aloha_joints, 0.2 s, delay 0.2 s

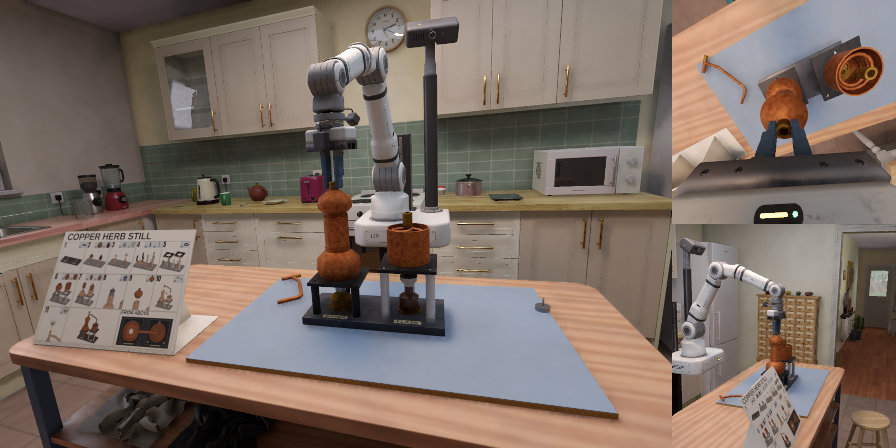R joints 5 23 88 0 69 14, 610 -45 335, 0 0 -100, 32 95 0, 19. Torso joints 583. Base. Camera 1360 196 402, -93 -30 -20, -29 95 -7
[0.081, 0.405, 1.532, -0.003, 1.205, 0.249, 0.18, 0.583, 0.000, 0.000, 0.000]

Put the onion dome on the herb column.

[0.080, 0.413, 1.544, -0.003, 1.185, 0.250, 0.09, 0.583, 0.000, 0.000, 0.000]
